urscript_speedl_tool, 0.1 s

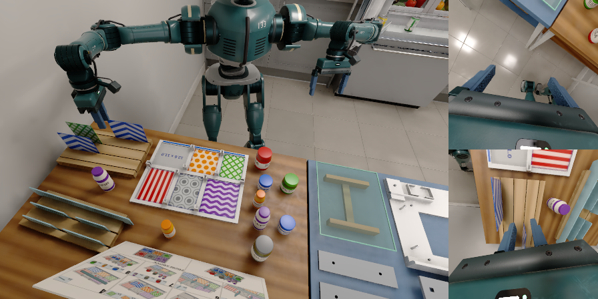R -375 519 518, 1 100 -8, 11 -8 -99, 30. L 417 526 717, 4 95 -30, -99 0 -13, 110. Base. Camera 710, 3 78 62, 100 -3 0

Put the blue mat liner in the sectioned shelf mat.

speedl(in_tool([-0.053, -0.013, 0.064, 0.18, 0.02, -0.10]), a=5) # right
rq_move(186) # right
speedl(in_tool([0.000, 0.000, 0.000, 0.00, 0.00, 0.00]), a=5) # left
rq_move(0) # left
set_base([0.000, 0.000, 0.00])
